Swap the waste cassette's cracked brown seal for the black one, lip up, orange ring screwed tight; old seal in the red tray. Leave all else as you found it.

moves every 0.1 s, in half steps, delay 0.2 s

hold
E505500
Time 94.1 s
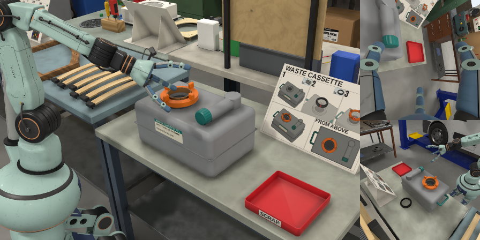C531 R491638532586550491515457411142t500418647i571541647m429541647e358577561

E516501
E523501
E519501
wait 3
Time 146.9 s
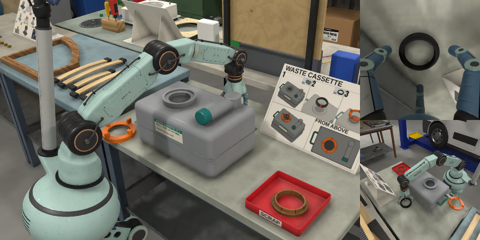C531 R549711615500600500595500470122t500431647i560535647m440535647e478626570

R500516500t500505500i496497500m504498500
R501534498
R501540498i496498500m504498500
R498536499i497499501m502498501
R500530500500502500500t500504501i492496501m507496501
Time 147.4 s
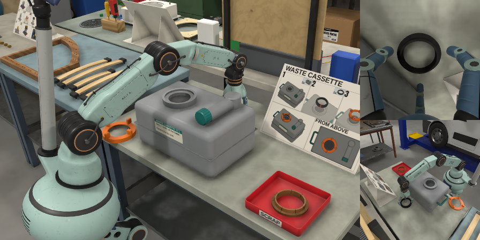C531 R549716615500600500595500470114t500436646i556532647m443533647e479627570

R500524500t500498500i498499500m501499500
R500518500t500502500i494497500m506497500
R500514500t500499499i504502499m498501499
hold
R500502500t500499500m496502500
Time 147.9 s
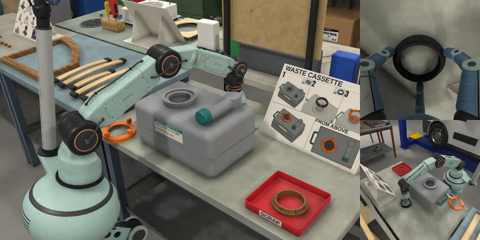C531 R549723615500600500595500469105t500437647i550529647m448530647e480630571

Rm497501500
Rm499501500
Rt500508500i494497500m505497499
Rt500513500i489494500m510495500
Ri489494500m510494500
Ri489493500m499501500
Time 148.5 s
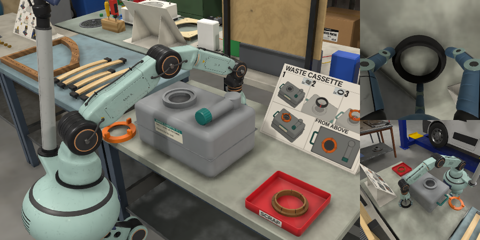C531 R549724615500600500595500469105t500440647i552530646m447531646e480631571

Rt500498500i496498500m504498500
Rt500503500i490494500m511493500
Rt500509500i484490499m519489499
Rt500511500i483490498
Rm516491499
Ri484492498
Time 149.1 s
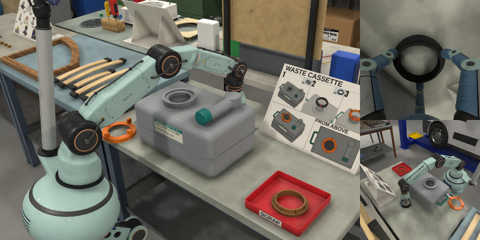C531 R549723615500600500595500469093t500444647i546526647m453527646e480631571

R499502502
R499494502
R499484502
R500470500
R500462500
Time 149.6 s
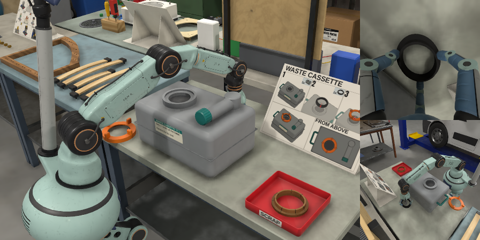C531 R549722615500600500595500469082t500448647i540522646m457525647e480630571

R500464500
R500470500
R500484500
hold
R500500500
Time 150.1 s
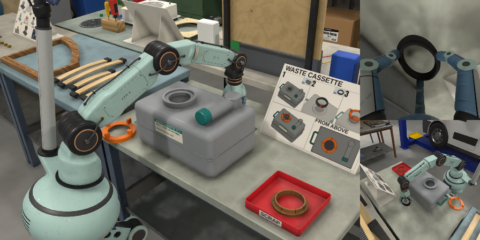C531 R549714615500600500595500469079t500448647i538521646m459524647e479627570

hold
R500496500
R502476501
R502452501
R502428501502498501500
R501412503503498499500
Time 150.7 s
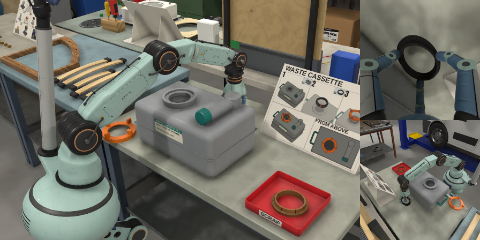C531 R549711615500600500595500469079t500448647i538521646m459524647e478626570

R501404503504500493500t500517498i483491496m519489496
R501398503508500488500
R502396501511500487500
R498398499509500486500
R483402495506500489500t500510498i488494497m514490497
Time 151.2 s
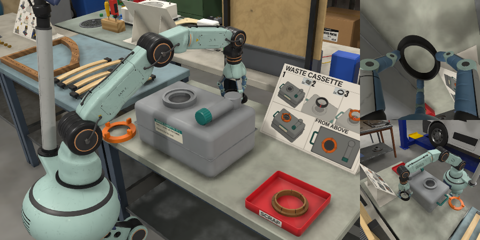C531 R549685616506600505595495470075t500452647i536520646m461524647e472613565

R464410487504500495500t500506499i492496499m509493498
R441434475502500501500t500503499i495498499m506495498
R421460466t500502500i498499500m504496499
R411482463498496506500t500501500i499500500m503497499
R405494461495492509500m502499500
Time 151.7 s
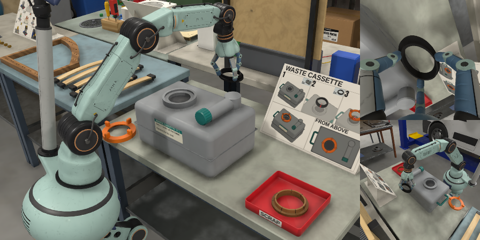C531 R540663612513599510595491469074t500452646i536520646m461523647e458596556

R405502461492490512500t500504499i496498499m505497499
R409502463489490513500t500508499i491495498m510495499
R419502466488492513500t500513498i486491496m515491497
R428502471486494510500t500514498i484490495m517490496
R435502473491496508500i484490496
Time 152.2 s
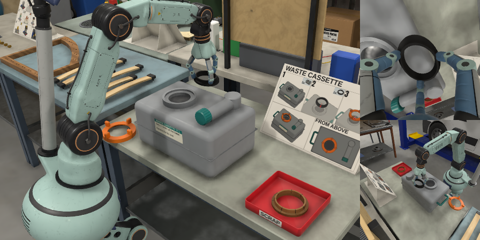C531 R517662602505600505597496476077t500451646i537521647m460524647e444586548

R439502474498496506500t500511499i487493497m515491497
R443502475t500508499i490495498m512493498
R448500479t500505500i493497499m508495499
R459500483t500503500i496499499m506497499
R470500488t500502500i497500500m504498500
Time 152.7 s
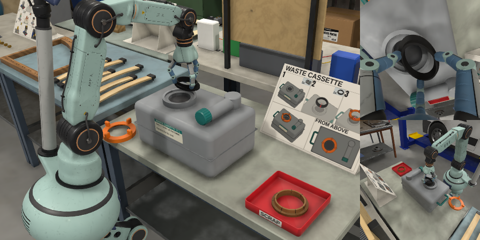C531 R497662594500600500598500480073t500452646i536519646m461524646e431580539

R485500493t500502500i498500500m503498500
Ri497499500
Rt500505500i494497499m506496499
Rt500508499i491494498m510494498
R500502500t500511498i487492496m514492497
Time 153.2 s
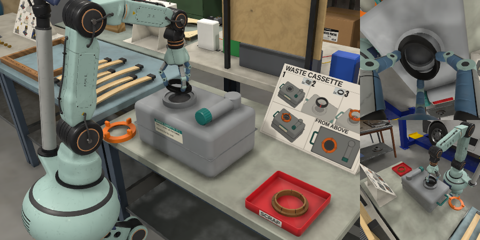C531 R492662591500600500598500480076t500451647i537521646m461524647e428578537

R501512496505500504500t500512498i486492496m515492497
R504524495510500509500t500511499m514492498
R504528495509500511500t500508499i489494498m512493498
R503526497508500509500t500506500i492496499m510494499
R503520499t500504500i494497499m507496499
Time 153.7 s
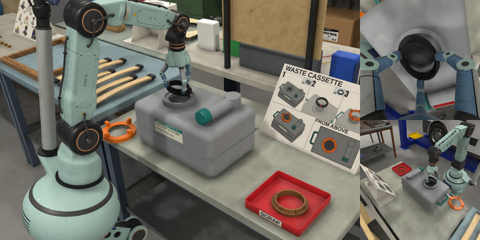C531 R492665591496600504598504480074t500452646i537520646m461524647e429579537

R501514498t500503500i496498499m505497499
R503508497t500502500i497499500m504498500
R506504496499500497500
R503506497496500494500t500504499i494498499m506496499
R498508499492500491500t500508499i490495498m509494498
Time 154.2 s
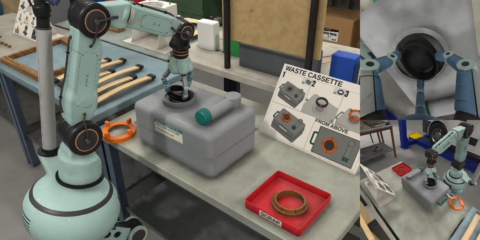C531 R493670590492599507598509481075t500452647i537520646m461524647e431579538

R495510503490500491500t500511499i485494497m513492498
R494510504492500493500t500514498i483492496m515491497
R497508503497500497500t500514498i482492496m516490497
Rt500511498i484493496m515491497
Rt500507499i489496497m511493498
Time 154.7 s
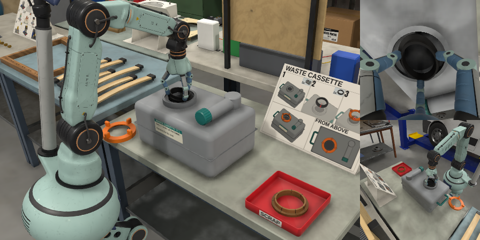C531 R493672590499600500598501480075t500452647i538520646m461524646e430579538

Rt500504500i493498499m506496500
R500500500500500500500t500502500i496500499m503498500
Ri495500499
hold
Rm504497500
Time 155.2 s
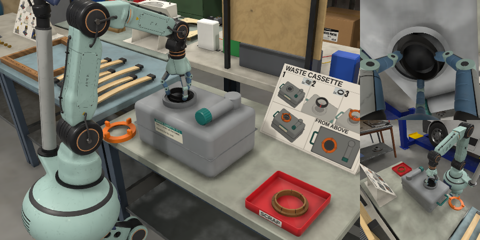C531 R493672590500600499598500480074t500452647i537519646m462524646e430579538

R500500500500500500500
hold
hold
hold
Ri493496499
